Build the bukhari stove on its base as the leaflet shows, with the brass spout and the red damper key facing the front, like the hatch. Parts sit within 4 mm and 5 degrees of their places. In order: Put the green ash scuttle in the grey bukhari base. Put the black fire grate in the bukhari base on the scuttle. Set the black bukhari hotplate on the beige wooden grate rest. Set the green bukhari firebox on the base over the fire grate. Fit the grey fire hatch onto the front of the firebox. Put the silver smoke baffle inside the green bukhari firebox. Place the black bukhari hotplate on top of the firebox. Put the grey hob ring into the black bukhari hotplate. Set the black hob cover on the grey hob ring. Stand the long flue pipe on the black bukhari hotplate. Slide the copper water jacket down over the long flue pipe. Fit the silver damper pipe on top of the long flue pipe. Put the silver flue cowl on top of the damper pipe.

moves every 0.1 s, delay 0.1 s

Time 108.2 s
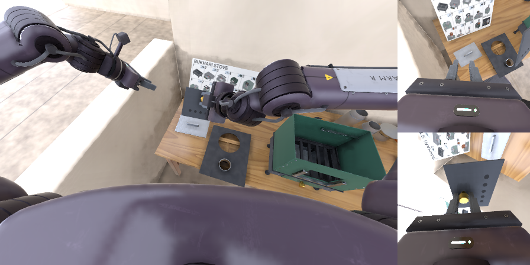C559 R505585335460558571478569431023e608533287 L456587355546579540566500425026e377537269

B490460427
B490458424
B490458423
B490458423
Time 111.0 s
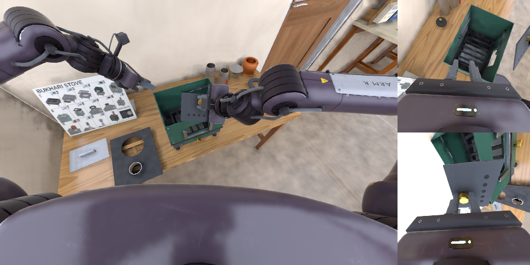C559 R503590335451560564495571429023e613538283 L455587355546579540567499425026e377537269

R498510489509483501500
R488508485511485502500
R485508484513488502500
R488508486515492503500e502517494
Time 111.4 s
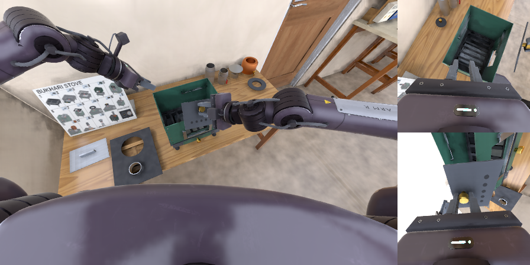C559 R502595331436552556511579440023e620546274 L455587355546579541567500425026e376537269

R495508489517496504500
R502509492518499504500
R506509494518502505500
R507509496518503505500
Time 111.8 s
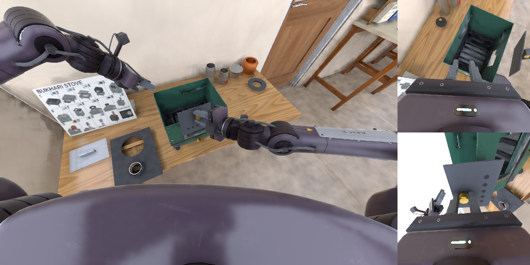C559 R499599327429535562512592462023e621555270 L455587355546579540566499425026e376537269

R507509498518504505500
R507509499518504505500
R506510504516504504500
R502511509514503503500
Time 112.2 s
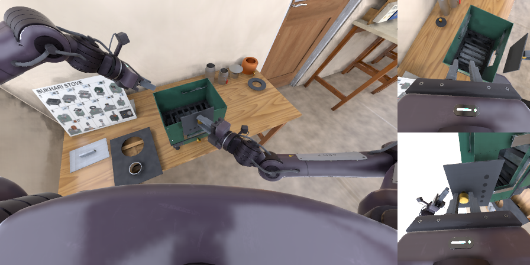C559 R502604326431512572504599487023e619568268 L455587356546579541566500425026e376537269

R497509513509502502500
R495506514e488506513
R497502509
hold
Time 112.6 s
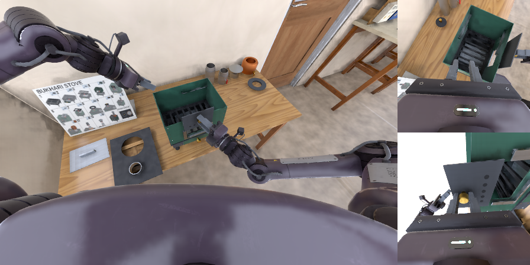C559 R501609331433500575501600501023e613575272 L455587356546579541567500425026e376537269

hold
hold
R500499499
R500501501
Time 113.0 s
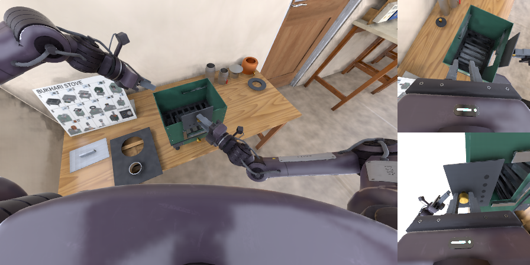C559 R501609332433500575501600500023e613575273 L455587355546579541566500425026e376537269

R499502503501500501500
R499502503
R500503501500500501500
R501504499
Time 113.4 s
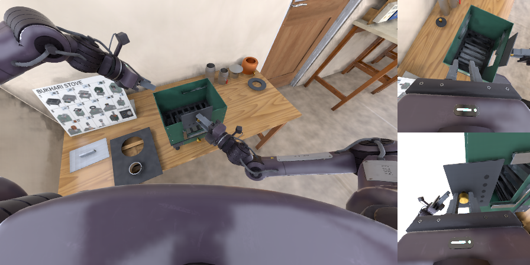C559 R500610334433499575500600501023e612576273 L455587355546579541567500425026e376537269

R500504499
R500505499
R501505499
R501505499
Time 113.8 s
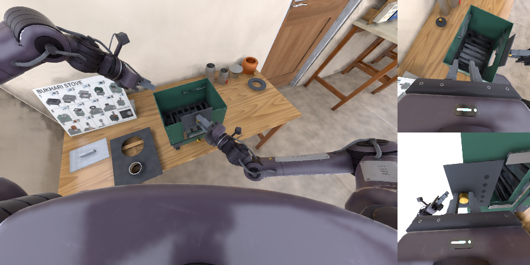C559 R500612334433499575499600501023e611577273 L455587355546579541566500425026e376537269

R500504499
R500502499
hold
hold
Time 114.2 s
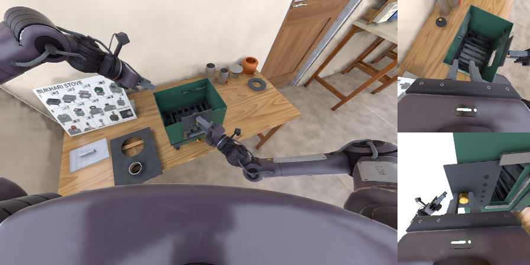C559 R500615334433499575500600501023e611578273 L455587355546579541566500425026e376537269

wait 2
R501508499
R501518499
R501521499
R501520499
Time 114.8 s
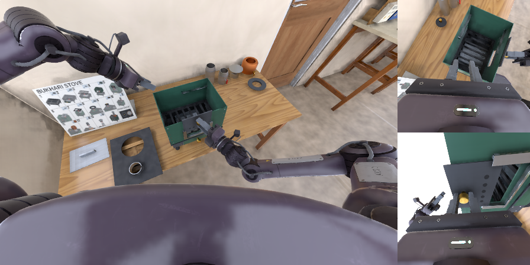C559 R500619334433499575499600501023e609580273 L455587356546579541567500425026e376537269

R501519499
R501515499e493506503
R500511499
R500507499
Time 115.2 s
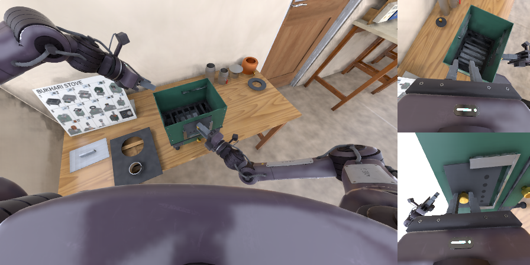C559 R501627334433499575499600501023e606584273 L455587355546579541566500425026e376537269

R501503499
hold
hold
R500500499500500500522
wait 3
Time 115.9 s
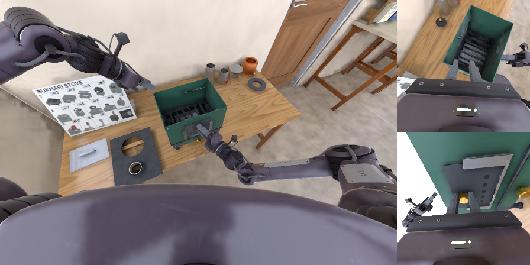C559 R500629334433499575499600501023e605585274 L455587356546579541567500425026e376537269

hold
R501499499
hold
hold
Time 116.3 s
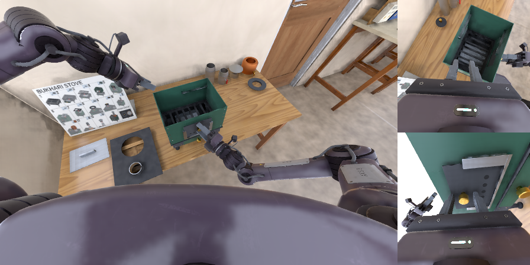C559 R500630334433499575499600501045e605585273 L455587356546579541567499425026e376537269

hold
hold
R509499490 L491507496499501502514
R518499482 L479515493497501505500
R525494481496500502500 L469522489496501508500
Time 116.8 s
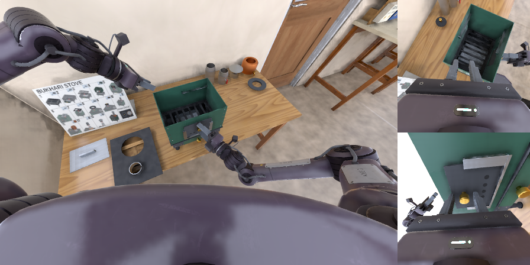C559 R502629332433499575499600501045e607585272 L454589355545580540566500425026e376537269

R528486485491500505500 L463527488495502509500
R525480496488501507500 L459530487495502510500
R520477506486502507500 L458531487495502511500
R517476510484501508500e520468489 L458531487494502510500
